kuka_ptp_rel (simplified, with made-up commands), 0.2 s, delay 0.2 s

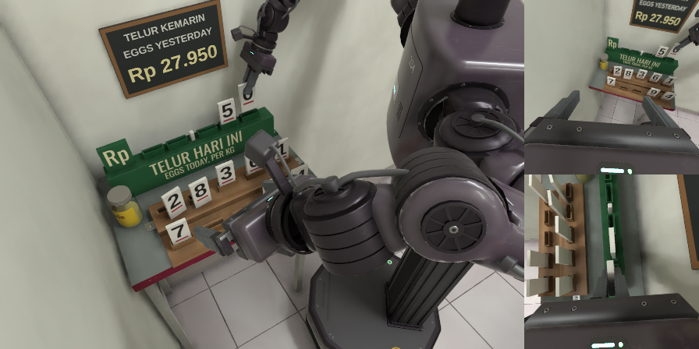R joints 115 69 -117 116 -56 3 99, 508 -232 214, 35 29 -89, 63 -78 0, 9. L joints 75 125 -49 132 -47 39 -90, 389 347 421, 63 -46 -63, -62 -78 -4, 110. Torso joints 814. Base. Camera 294 621 809, 14 -65 -74, -99 -17 -4

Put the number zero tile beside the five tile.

R: PTP_REL {A1 -0.25, A2 0.06, A3 -0.08, A4 -0.06, A5 0.24, A6 -0.15, A7 -0.19}
R: GRIP(0.0)
L: PTP_REL {A1 0.02, A2 0.01, A3 0.04, A4 0.05, A5 -0.01, A6 0.00, A7 0.05}
